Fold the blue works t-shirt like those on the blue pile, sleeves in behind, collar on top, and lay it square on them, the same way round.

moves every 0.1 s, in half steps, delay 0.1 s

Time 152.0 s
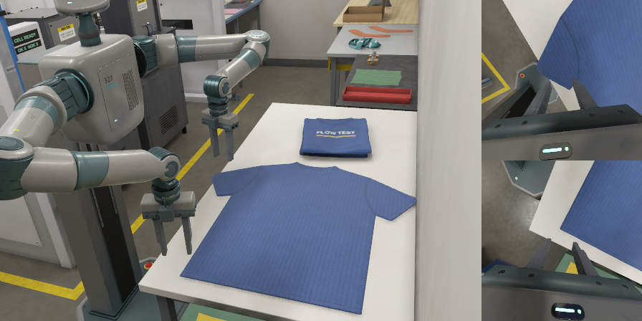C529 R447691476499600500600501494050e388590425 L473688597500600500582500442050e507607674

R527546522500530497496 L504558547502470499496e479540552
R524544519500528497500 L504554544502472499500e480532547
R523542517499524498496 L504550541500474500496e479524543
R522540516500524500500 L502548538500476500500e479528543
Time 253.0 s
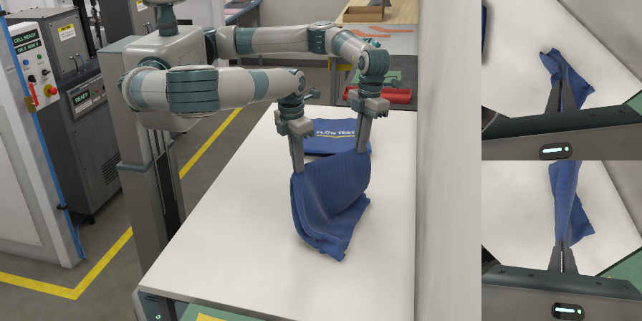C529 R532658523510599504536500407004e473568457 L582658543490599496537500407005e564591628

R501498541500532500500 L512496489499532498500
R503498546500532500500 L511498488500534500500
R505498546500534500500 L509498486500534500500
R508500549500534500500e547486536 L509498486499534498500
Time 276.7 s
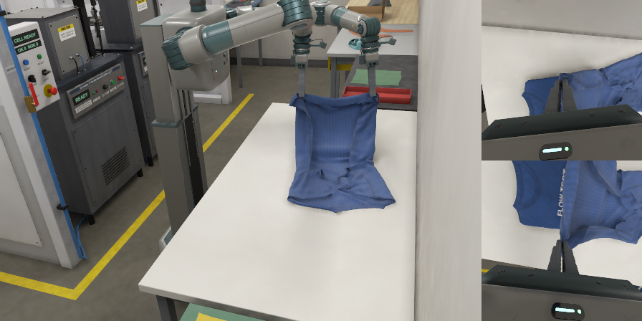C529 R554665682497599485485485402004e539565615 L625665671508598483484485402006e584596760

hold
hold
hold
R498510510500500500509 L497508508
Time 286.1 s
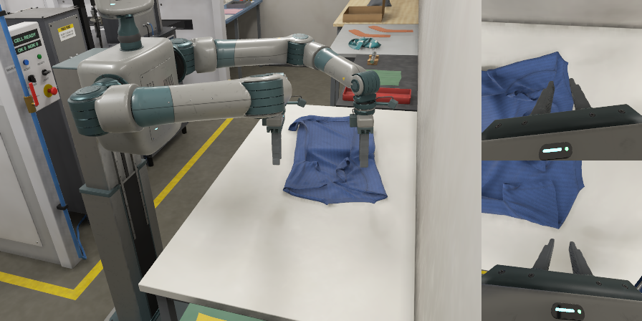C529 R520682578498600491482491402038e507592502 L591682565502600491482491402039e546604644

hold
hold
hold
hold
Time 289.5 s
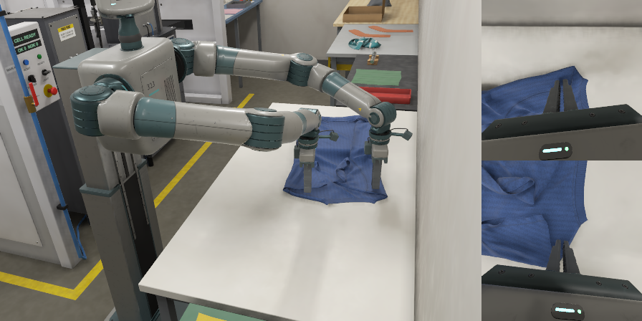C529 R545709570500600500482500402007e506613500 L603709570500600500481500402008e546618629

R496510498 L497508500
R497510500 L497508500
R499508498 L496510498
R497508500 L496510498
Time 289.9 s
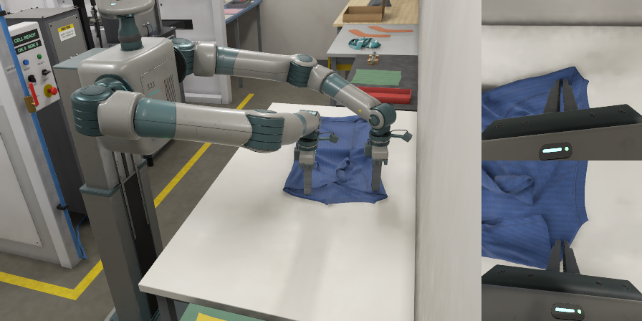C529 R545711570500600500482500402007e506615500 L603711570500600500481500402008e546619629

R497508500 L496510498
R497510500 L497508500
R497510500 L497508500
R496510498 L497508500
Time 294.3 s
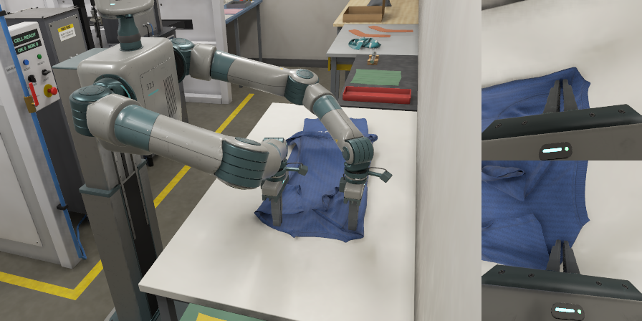C529 R514713530501600500462501407007e491613453 L571713518500600501463500407008e541623593

R453504437498508501500 L448502423500508500500
R453502437 L451502426
R455502436498504501500 L454502429497506500500
R459504435 L459502432
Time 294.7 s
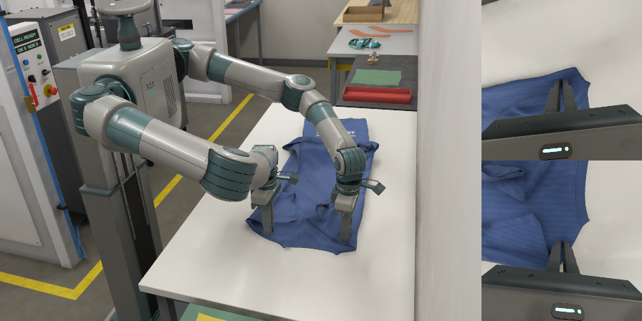C529 R506713519501600500459500409007e483612443 L563713505500600501459501409008e537624581

R465504435 L463502434
R472502437 L469502437500500500500
R474502440 L473502441
R478504445 L477502446
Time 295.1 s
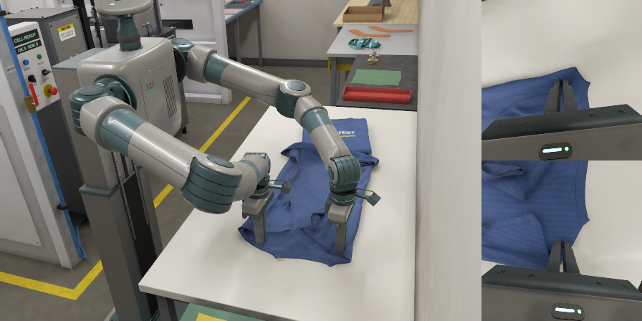C529 R501713508501600500458500409007e475612434 L558713493500600501458500409008e531624570

R481502451 L479502452
R483502454 L482502458
R484502458 L483502462
R487502464 L485502465
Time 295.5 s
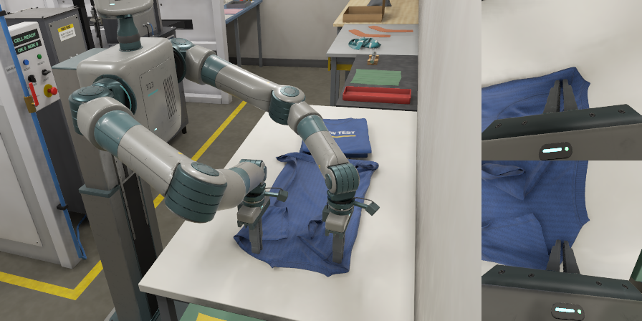C529 R498713500501600500458500409007e469611427 L555713485500600501458501409008e525624561

R487502467 L485502468
R488502471 L486502472
R488502474 L486502475
R490502477 L487502476
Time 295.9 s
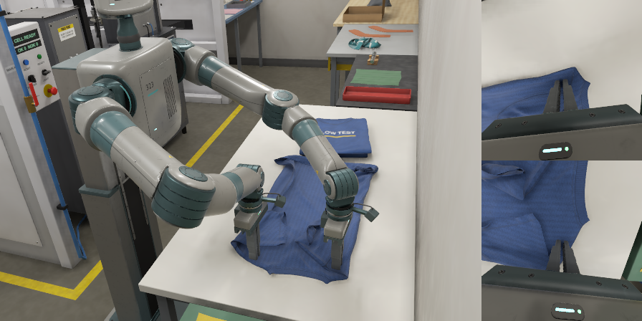C529 R496713494501600500458500409007e464610424 L553713479500600501458501409008e520624554

R492502478 L491502481
L492502488
hold
hold
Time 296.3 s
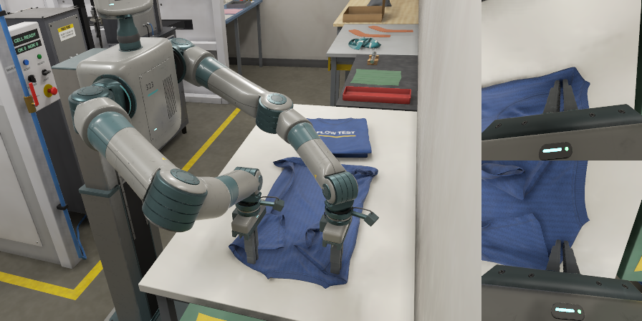C529 R495713491501600500458500409007e462610422 L552713476500600501458501409008e516624550

hold
hold
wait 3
R499478498 L497478503
R499454498 L497456503
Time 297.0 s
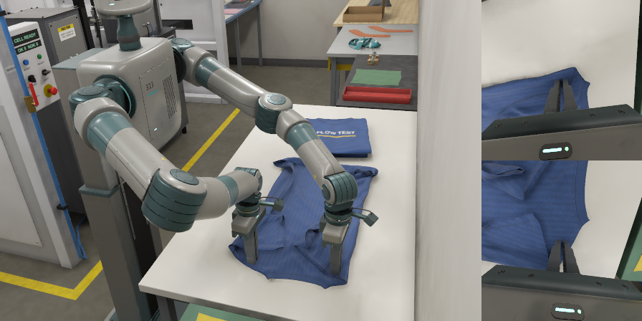C529 R495713491500600500458500409007e462609422 L552713476500600501458501409008e517624551

R500446500 L498442504
R498454504500500500504e500466497 L497446508498500501505
R498468504e502474499 L498456513498498501500
R500478506500498500500e502482499 L497462518498498501507
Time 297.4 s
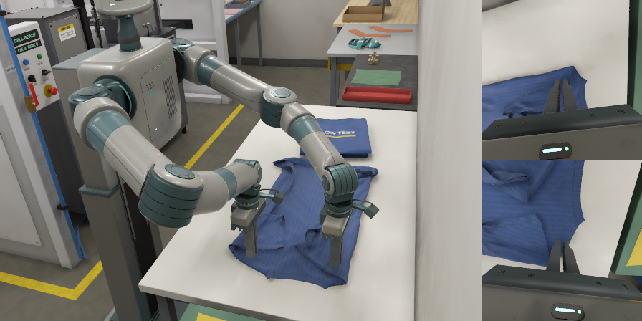C529 R495706490501600500458500409011e461604421 L552705476500600500458500409013e522619555

R500484506 L497468527500496500500
R501486507500496500504 L498468537500496500505
R502486509 L497468548
R504486510500496500500 L496470562500498500505
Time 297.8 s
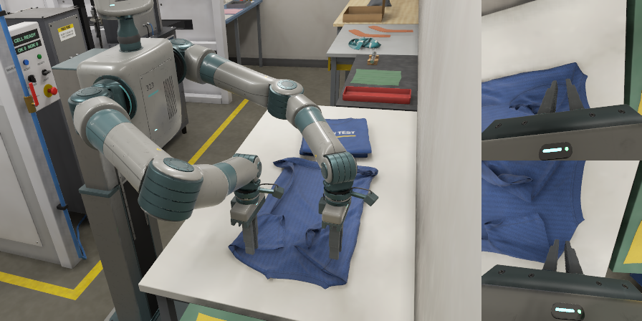C529 R495703491501600500460500409015e461602421 L551699480500600500460500408022e529616563

R506486513 L495470573500496500500
R508486515500496500505 L496470586498496501505
R508488515 L495472597500496503500
R506490516498496501503 L496474607500496503506
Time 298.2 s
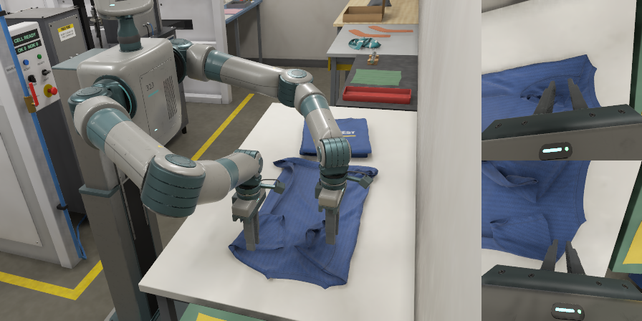C529 R496701493501600500461500408020e463601422 L551694493501600499462500408032e538613579

R507490517498496501500 L495474619501496502500
R509492519500496500503 L494476627501496502506
R511492519500496500500 L494480633501496502500
R511494519500496500504 L494484636501496502507
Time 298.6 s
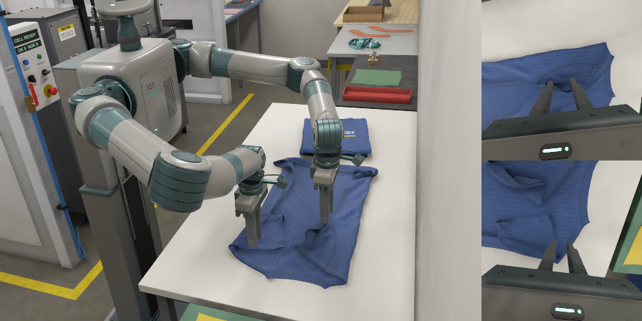C529 R498699495500600500463500407026e466600424 L550690513501600499464500407044e545610601

R511494519500494500500 L492486637501496502500
R511494519 L491488635501496502504
R511496519500496500500 L490492628500496503500
R512498516 L489496621501496502500
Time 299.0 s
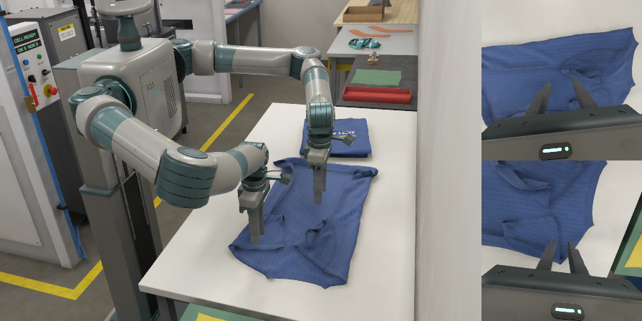C529 R500698499500600500466500406030e469600426 L549688536501600499466499406055e548608624

R512498516500498500500 L487500615
R510498515 L484502612
R512500514 L481504609501500502500
R512500514 L479504606
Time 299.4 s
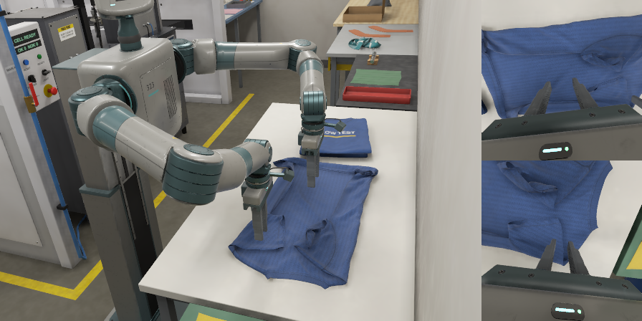C529 R503698501500600500467500406030e471601429 L546688559501600499468499405055e545608643

R512500514 L476506603
R512500514 L475506602
R513500512e516498515 L472508599e468494591
R513500512 L471510597
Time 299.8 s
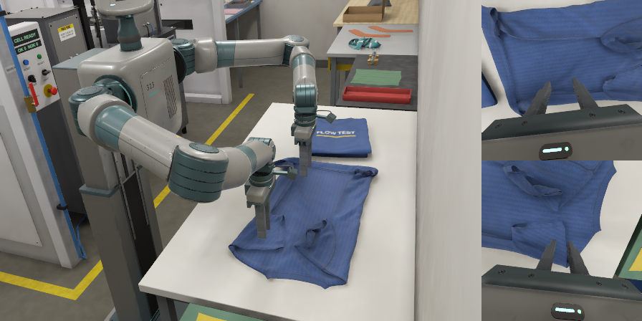C529 R505699504500600500467500406030e474601431 L542689574500600499468499405055e540608661

R513502512 L468512594
R512502511 L468514591
R512502511 L467514587
R512502508 L466514583
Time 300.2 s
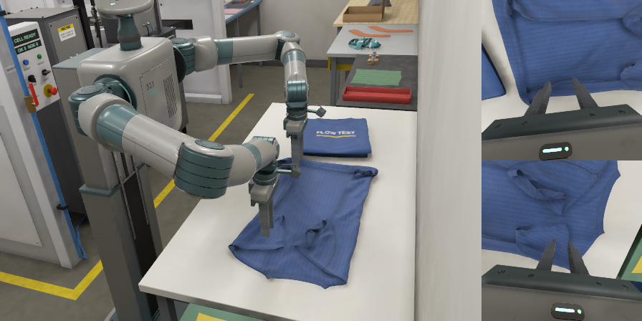C529 R508699506500600500467500406030e476601433 L537691591500600499468499405055e532608677

R512504508 L468514579
R512504508 L468516576
R512504508 L468516573
R511504506 L468518570
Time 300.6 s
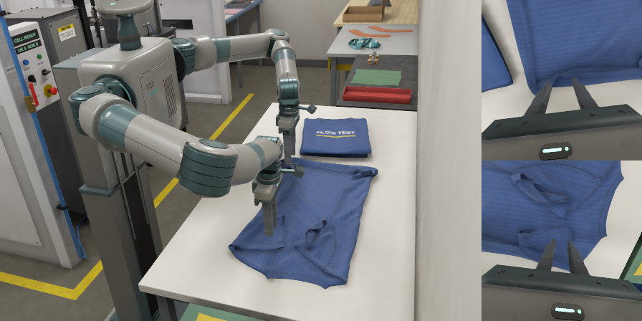C529 R510700507500600500467500406030e478602435 L532694605500600499468499405055e523608689

R509504508 L470518566
R508504506 L470518563
R508504506 L470518560
R510504505 L469518559
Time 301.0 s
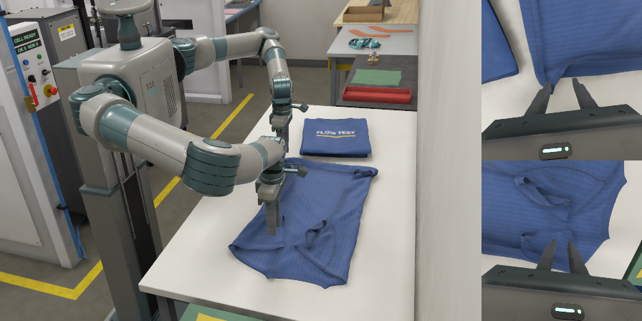C529 R512701509500600500467500406030e479603437 L527698617500600499468499405055e514608699

R510504505 L471520558
R510504505 L472518553
R505504503 L482512537
L489504518
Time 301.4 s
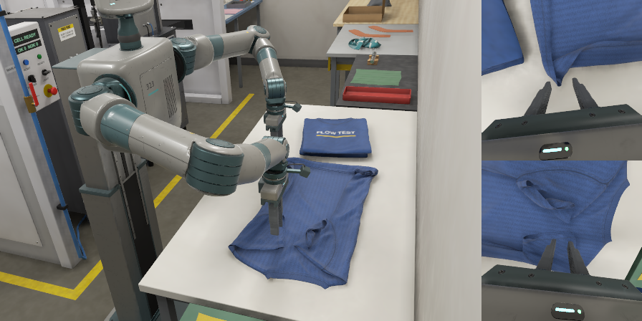C529 R514702510500600500467500406030e481603438 L522701626500600499468499405055e505608707

hold
hold
hold
R494512500 L500514500
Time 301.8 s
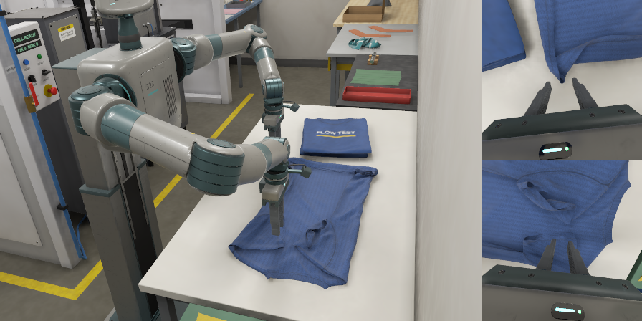C529 R515702510500600500467500406030e481604438 L521702628500600499468499405055e505608707

R492524499 L503530500
R490536498 L506544500
R493536498e502522506 L507544499502500499500
R494526500e502512506 L504530499e515510487
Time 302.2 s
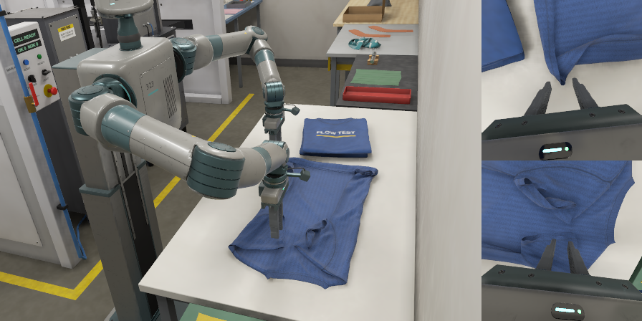C529 R514707510500600500467500406030e481607439 L522707628500600499468499405055e506610706

Le511502491
hold
hold
hold
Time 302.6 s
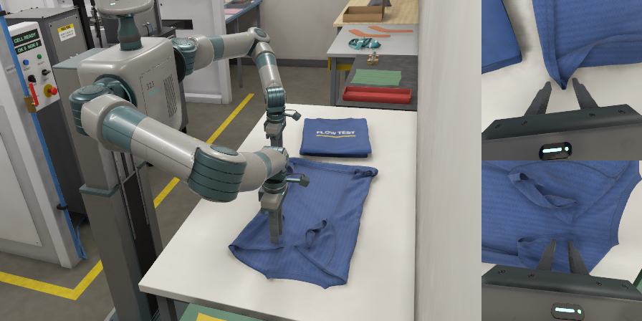C529 R513709510500600500467500406030e481608439 L523710628500600500468500405055e507610705

hold
hold
R497498497
R499498496
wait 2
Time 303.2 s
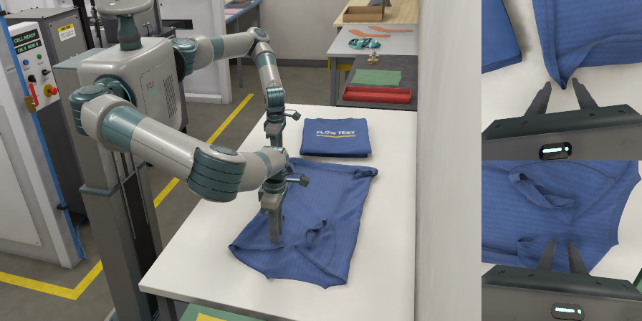C529 R514709509500600500467500406030e481607439 L523710628500600500468500405055e507610705

hold
R497500500
R497502500 L497502500
R497506500 L497506500
R497510500 L497508500
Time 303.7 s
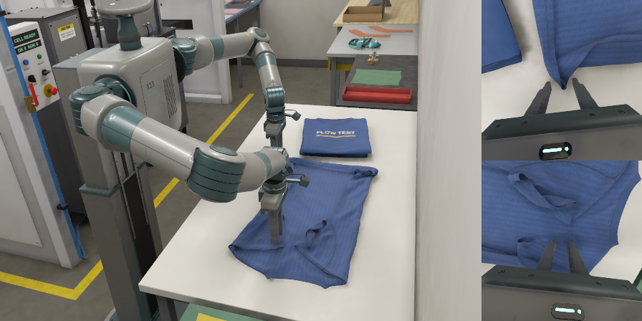C529 R514710510500600500467500406030e481608439 L523711628500600500468500405055e507611705

R497510500 L499508498
R499510498 L499508498
R499510498 L499510498
R497510500 L496510498
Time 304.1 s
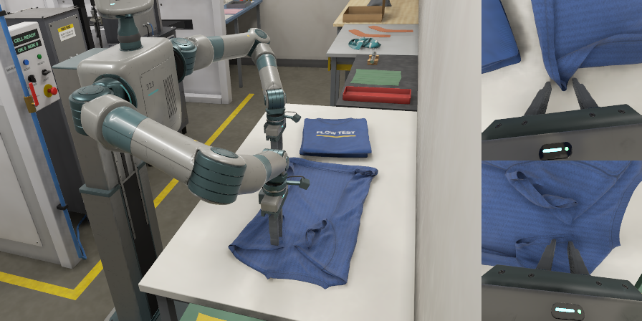C529 R514712509500600500467500406030e481609439 L523713628500600500468500405055e508611704

R497510500 L496510498
R497510500 L499508498
R497510500 L499508498
R497498500500500500503 L499498498
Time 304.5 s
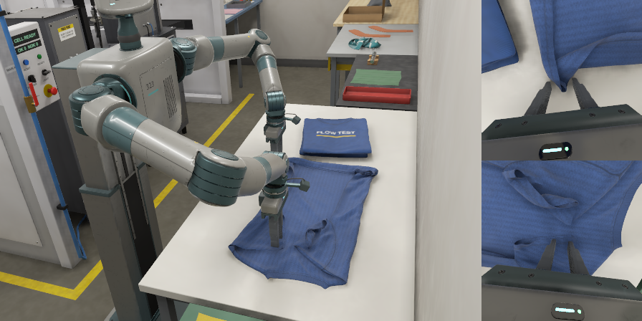C529 R514713510500600500467500406030e481610439 L523714628500600500468500405055e508612704

R497498500500500500503
hold
hold
hold
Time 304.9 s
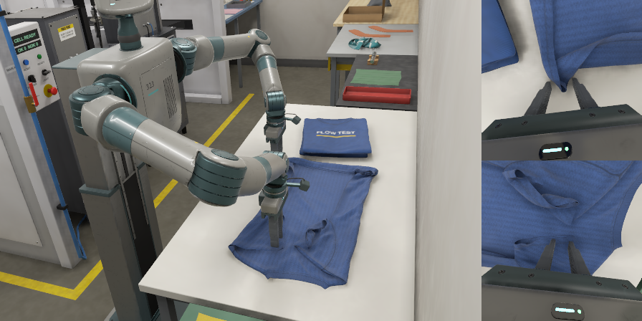C529 R514713510500600500467500406033e481610439 L523714628500600500468500405055e508612704

hold
R499500498500500500497
hold
R499502498 L499500498
hold
L499502498
R497504500
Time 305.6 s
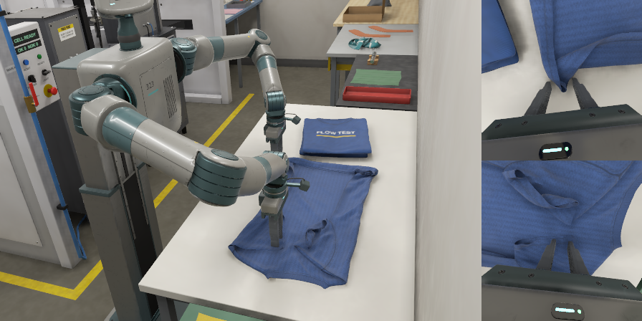C529 R514713510500600500467500406030e481610440 L523714628500600500468500405055e508612704

R497504500500500500496 L499502498500500500492
hold
hold
L497500500
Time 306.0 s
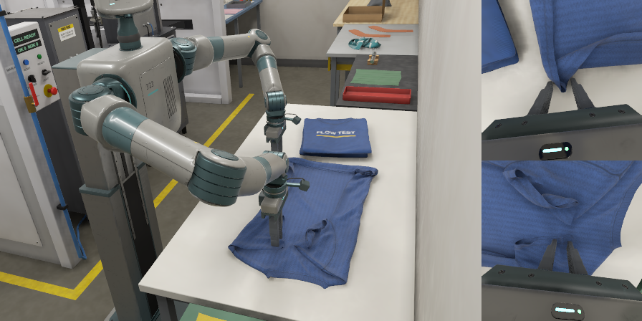C529 R514713510500600500467500406026e481611440 L523714628500600500468500405047e508612704

R497502497500500500495 L497500500500500500492
hold
hold
L497502500
R499504498500500500495 L497502500500500500490
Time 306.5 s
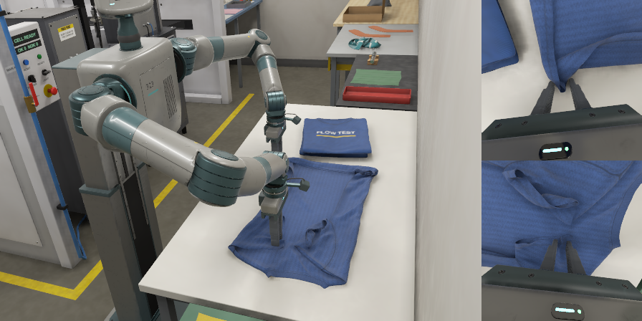C529 R514713510500600500467500406022e481610439 L523714628500600500468500405039e508612704

L497502500500500500490
R497504500500500500494 L497502500500500500490
L497502500500500500490
R496502498 L497502500500500500494
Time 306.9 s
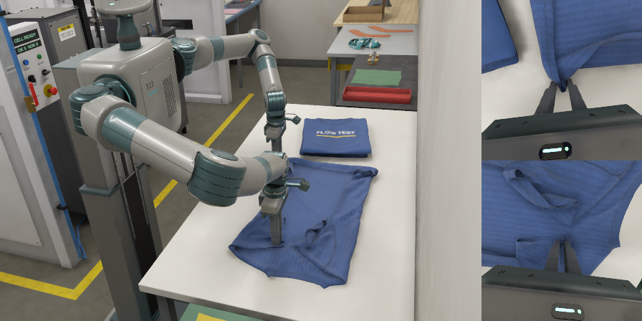C529 R514713510500600500467500406012e481611440 L523714628500600500468500405020e508612704

L497502500500500500504
hold
R499504498
R499504498500500500497 L498500501500500500490
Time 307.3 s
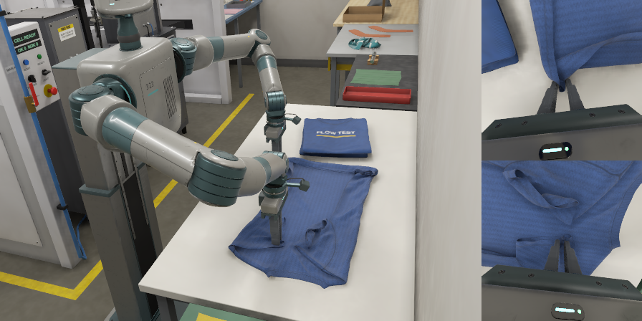C529 R514713510500600500467500406012e481611439 L523714628500600500468500405023e508612704

L498500501500500500490
L497502500
R496502498
R496502498500500500497 L497502500500500500493
